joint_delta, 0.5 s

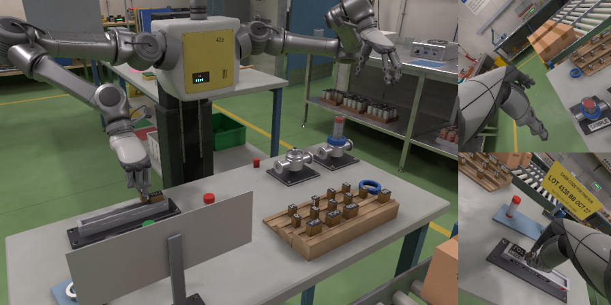R joints 32 102 -58 133 39 -43 75, 515 -440 78, 0 0 -100, 100 -5 0, 5, tips 16 35 134, 17 64 135, 7 49 67, -11 47 60. L joints 51 67 -22 127 65 -99 57, 598 311 273, 0 0 -100, -100 0 0, 104, tips 9 10 133, 25 -112 135, 7 -113 135, -11 -113 131. Torso joints 694. Base. Camera 1262 -680 548, -75 50 -44, 56 83 -1

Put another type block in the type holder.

R485483499499460489534495t500514496i502486495m500500500r500500500 B500500500
